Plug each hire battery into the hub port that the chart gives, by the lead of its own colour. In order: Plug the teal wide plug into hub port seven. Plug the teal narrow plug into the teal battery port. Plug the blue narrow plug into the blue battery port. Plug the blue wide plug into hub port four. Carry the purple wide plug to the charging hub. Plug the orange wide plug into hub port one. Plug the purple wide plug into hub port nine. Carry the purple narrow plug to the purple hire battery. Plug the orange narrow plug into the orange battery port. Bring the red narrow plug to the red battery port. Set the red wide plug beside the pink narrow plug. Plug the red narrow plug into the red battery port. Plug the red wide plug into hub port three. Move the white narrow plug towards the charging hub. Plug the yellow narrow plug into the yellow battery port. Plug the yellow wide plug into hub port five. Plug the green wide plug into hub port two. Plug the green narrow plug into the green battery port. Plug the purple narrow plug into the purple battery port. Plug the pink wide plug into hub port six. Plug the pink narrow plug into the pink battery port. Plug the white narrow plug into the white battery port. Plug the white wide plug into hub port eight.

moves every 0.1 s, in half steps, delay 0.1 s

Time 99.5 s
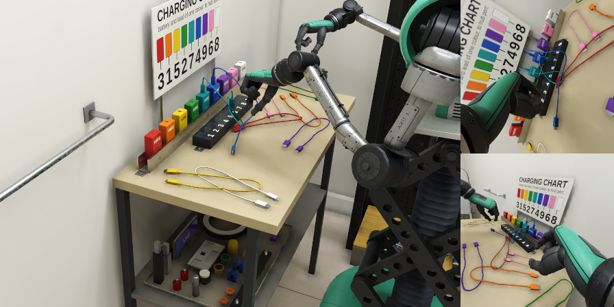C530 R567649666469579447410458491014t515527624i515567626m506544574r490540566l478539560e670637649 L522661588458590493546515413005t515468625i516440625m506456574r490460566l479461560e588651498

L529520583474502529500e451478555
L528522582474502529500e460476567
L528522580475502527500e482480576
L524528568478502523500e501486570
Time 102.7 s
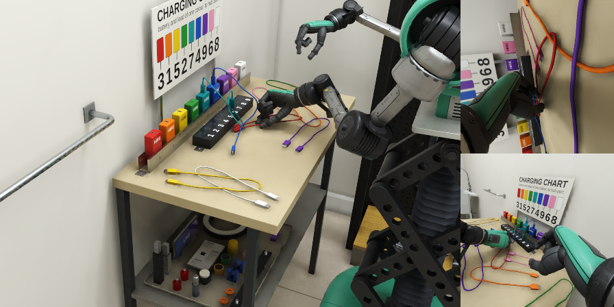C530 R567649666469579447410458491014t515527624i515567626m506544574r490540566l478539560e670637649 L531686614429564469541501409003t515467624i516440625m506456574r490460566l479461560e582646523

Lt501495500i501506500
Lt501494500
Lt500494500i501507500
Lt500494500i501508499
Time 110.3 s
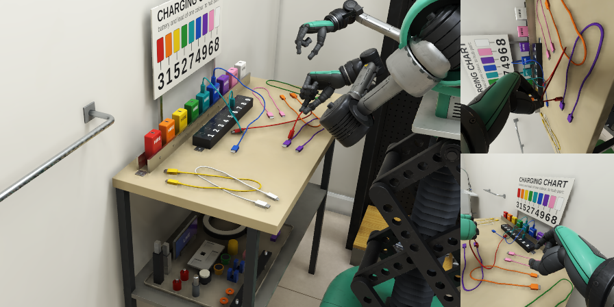C530 R567649666469579447410458491014t515527624i515567626m506544574r490540566l478539560e670637649 L559666599443564448567500426000t515461625i516447626m506455563r490457557l478459551e573639527

L441488487500484500500
L438492484498482501500e479486498
L442496483498480501500
L448500482501480502500
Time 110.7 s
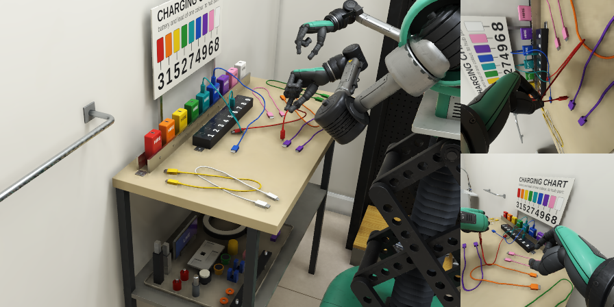C530 R567649666469579447410458491014t515527624i515567626m506544574r490540566l478539560e670637649 L547664596450564441576500435000t515461625i516447626m506455563r490457557l478459551e570637526

L458508484500482500500
L472518491500488500500
L489526501500494500500
L503530507
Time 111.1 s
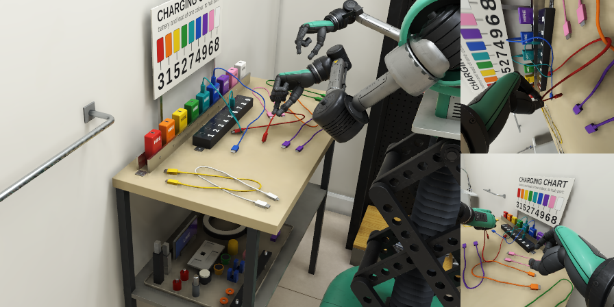C530 R567649666469579447410458491014t515527624i515567626m506544574r490540566l478539560e670637649 L539667593457564436583500444000t515461625i516447626m506455563r490457557l478459551e569636526

L510530513
L511530515
L509530516
L509530516e506496517
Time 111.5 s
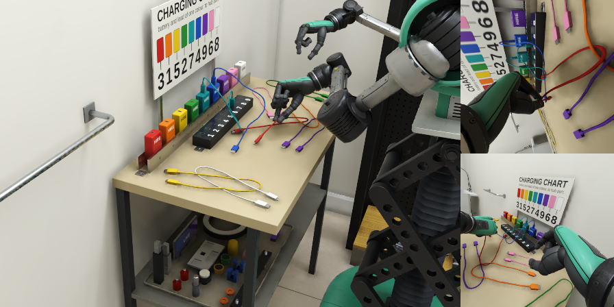C530 R567649666469579447410458491014t515527624i515567626m506544574r490540566l478539560e670637649 L541673596457564436583499444000t515461625i516447626m506455563r490457557l478459551e572638529

L511530515e496488520
L508528514t501486496i502512496e493486519
L507528510t501487496i502511496e496488515
L506526508e504494514
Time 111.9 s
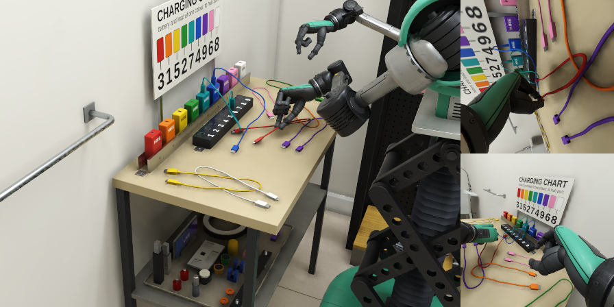C530 R567649666469579447410458491014t515527624i515567626m506544574r490540566l478539560e670637649 L543680599457564436583500444000t515461626i516447626m506455563r490457557l478459551e572636533

L505524506e509500511
L507522506
L504516505
hold
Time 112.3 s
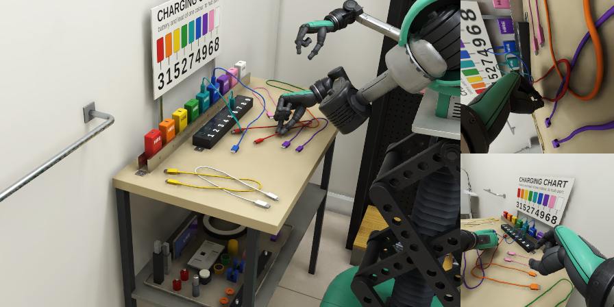C530 R567649666469579447410458491014t515527624i515567626m506544574r490540566l478539560e670637649 L544685601457564436583500444000t515461626i517447626m506455563r490457557l478459551e573635535

hold
hold
hold
L500500500t500489496i501509497m500500501r500501501l500500501
Lt500497498i500501499m500501505r500500503l501501504
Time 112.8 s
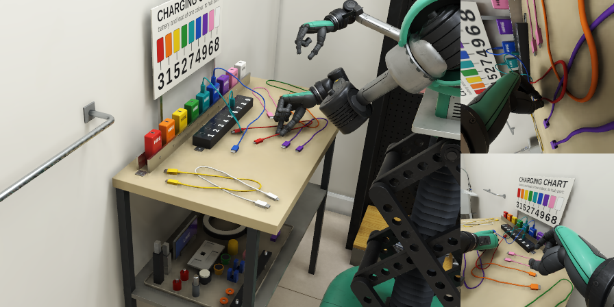C530 R567649666469579447410458491014t515527624i515567626m506544574r490540566l478539560e670637649 L544685601457564436583500444000t515461626i517447626m506455563r490457557l478459551e574636535

Lt500506499i499492500m500500506r500501505l501503504
Lt500509499i499487500m500500506r500502507l500501503
Lt500509499i499487498m500500506r500502506l500500502
Lt500505500i499493499m500500502r500502503l500500502
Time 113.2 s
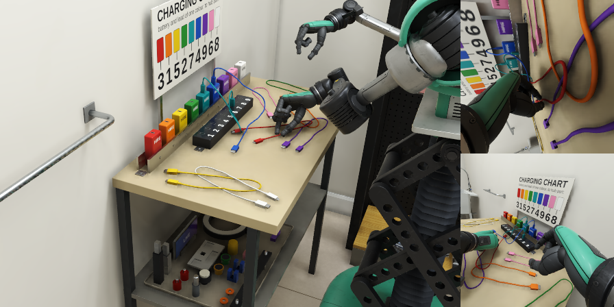C530 R567649666469579447410458491014t515527624i515567626m506544574r490540566l478539560e670637649 L544686601457564436583500444002t515466625i516442626m506456569r490459562l479461555e574636535

Li499498500m500500502r500500502
Lm500500502l500500502
Lm500500502
Li500501500m500500501l500500502
L500494500
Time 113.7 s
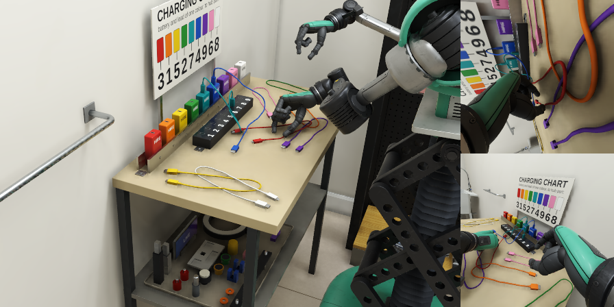C530 R567649666469579447410458491014t515527624i515567626m506544574r490540566l478539560e670637649 L544686601457564436583500444010t515471625i515435625m507456574r490460566l478460558e574636535

L500484500
L500470500
L499456498500498500500l501500500
L502454499
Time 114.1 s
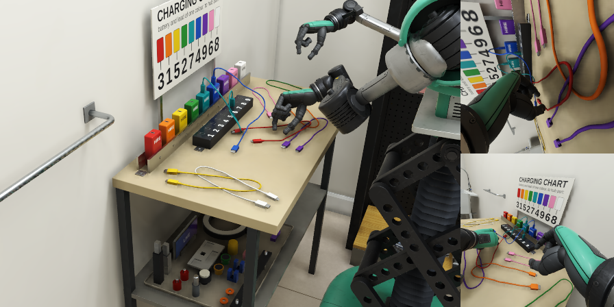C530 R567649666469579447410458491014t515527624i515567626m506544574r490540566l478539560e670637649 L544683601457564436583500444010t515471625i515436625m507456574r490460566l478461559e573635535

L502462499
L500476500
hold
hold
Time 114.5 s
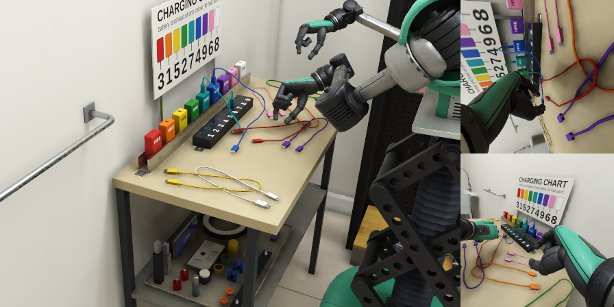C530 R567649666469579447410458491014t515527624i515567626m506544574r490540566l478539560e670637649 L544675601458564436583500445010t515471625i515436625m507456574r490460566l479461559e571634535

hold
hold
hold
L500486500500504500500t500498500i500501500e484488499
L498472501500508500500t500493499i501506499m500500499r500500499e473484495
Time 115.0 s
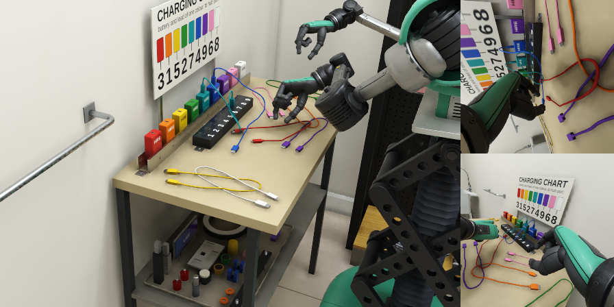C530 R567649666469579447410458491014t515527624i515567626m506544574r490540566l478539560e670637649 L544674601457564436583499444010t515471625i515436625m507456574r490460566l479461559e571634535

L491464504500518500500t500498500i500502500m499500500r500501500
L484468507500526500500t500495499i500504499r500500499
L475478512500532500500t500501500i500499500m500500501r500500501
L472494515500536500500
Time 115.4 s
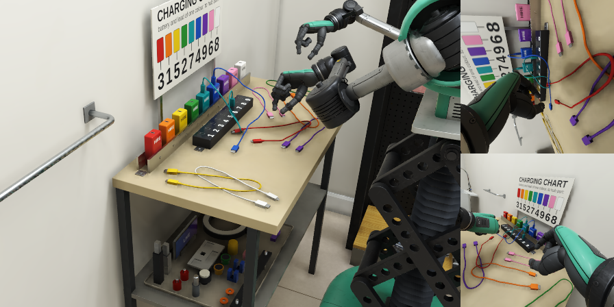C530 R567649666469579447410458491014t515527624i515567626m506544574r490540566l478539560e670637649 L542667602448564443574500433003t515466624i516440625m506456574r490460566l479461559e565631532

L468500517500540500500i500498501
L468504517500540500500
L471510513500534500500
L478520510502528499500
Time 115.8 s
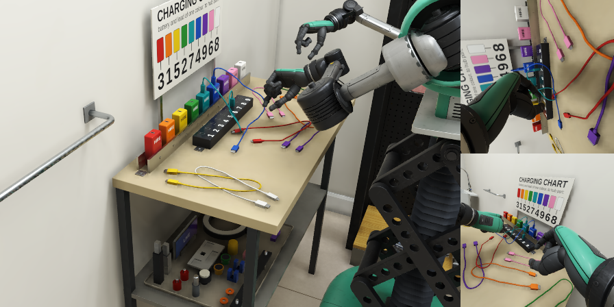C530 R567649666469579447410458491014t515527624i515567626m506544574r490540566l478539560e670637649 L534668607434563459552499415006t515468624i516438626m506456574r490460567l479461559e559628524

L487534506502520499500
L492542501500514500500
L497538499500508500500e501502493
L500526500
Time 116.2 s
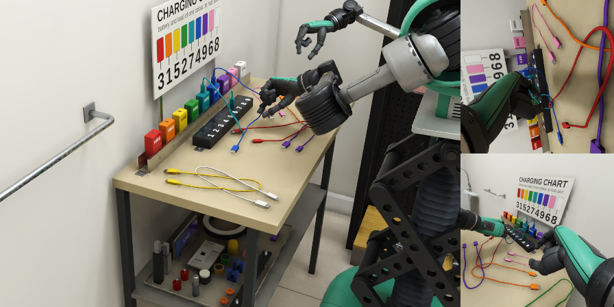C530 R567649666469579447410458491014t515527624i515567626m506544574r490540566l478539560e670637649 L531675608429564468540499409006t515468624i516438626m506456574r490460567l479461559e557629519

L500512500
hold
hold
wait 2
L500510500
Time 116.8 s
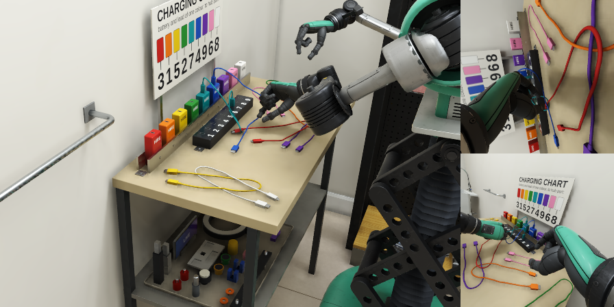C530 R567649666469579447410458491014t515527624i515567626m506544574r490540566l478539560e670637649 L531677608429564469540500408006t515468624i516438626m506456574r490460567l479461559e557629519

L500520500
L500526500500502500500
L500528500
L500526500502500499500
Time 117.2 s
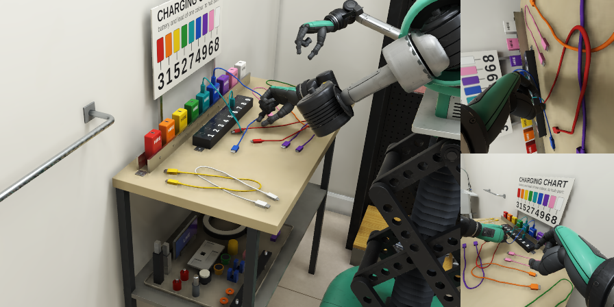C530 R567649666469579447410458491014t515527624i515567626m506544574r490540566l478539560e670637649 L531682608429564470539500408006t515468624i516438626m506456574r490460567l479461559e558630519

L500518500
L500512500
L500508500
hold
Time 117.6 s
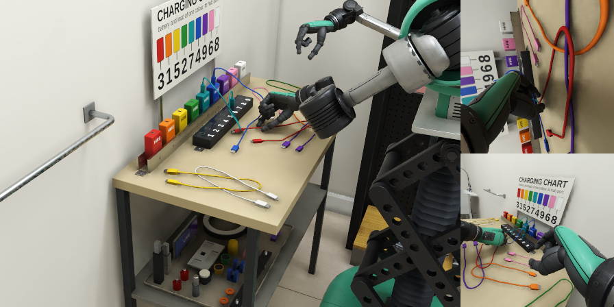C530 R567649666469579447410458491014t515527624i515567626m506544574r490540566l478539560e670637649 L531686608429564470539500408006t515468624i516438626m506456574r490460567l479461559e559631520

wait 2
Lt500496500i500505500
hold
Lt500496500i501506500
Lt500496500i501506500
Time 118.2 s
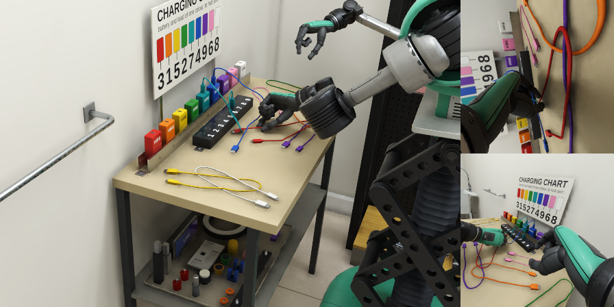C530 R567649666469579447410458491014t515527624i515567626m506544574r490540566l478539560e670637649 L531686608429564470539500408003t515466624i516440626m506456574r490460567l479461559e560631520

Lt500496500i501506500
Lt500496500i501507499
L499498498t500496500i501507498
L499490498t500495500i501507498
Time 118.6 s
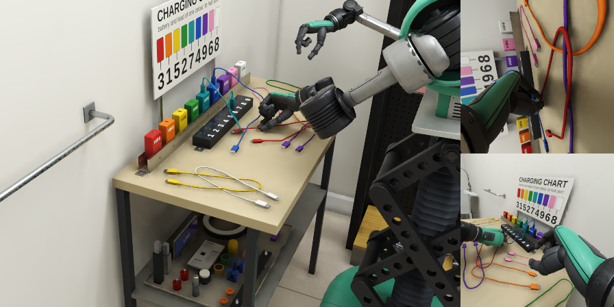C530 R567649666469579447410458491014t515527624i515567626m506544574r490540566l478539560e670637649 L531686608429564470539500408000t515462624i516446626m506456574r490460567l479461559e560631520

L500482500t500494499
L500480500r500500499
L500476500t501488496i502513496m500500498r500500497l500500498
L500470500t501482493i503519492m500500497
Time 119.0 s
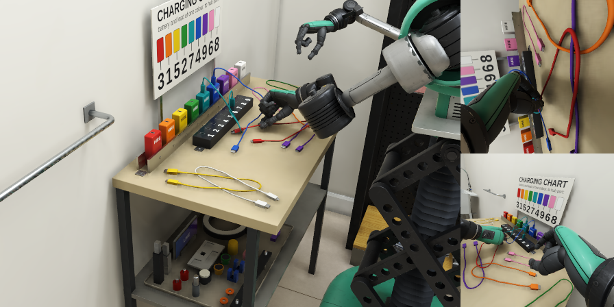C530 R567649666469579447410458491014t515527624i515567626m506544574r490540566l478539560e670637649 L531683608430564470539500408000t515461625i517447626m506456574r490460567l479461559e559631519

L500474500t501481492i503520491m500500497r500500497l500500497
Lm500500497r500500497
Li502519492m500500497r500500497l501499498
L500500500m500500497r500500497l501499498
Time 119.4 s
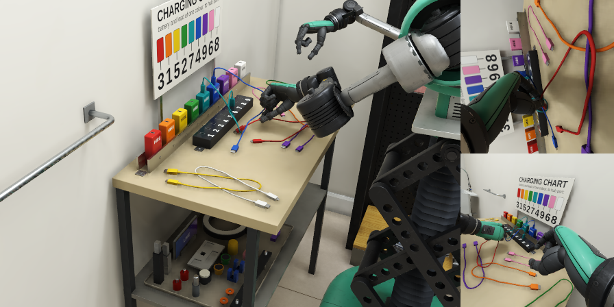C530 R567649666469579447410458491014t515527624i515567626m506544574r490540566l478539560e670637649 L531678608429564470539500408000t516460625i518448626m506456571r490460563l479461556e558630518

Lm500500497r500500497l500499498
Lm500500497l500500498
Lm500500497r500499497l500500498
Lm500500497l500499498
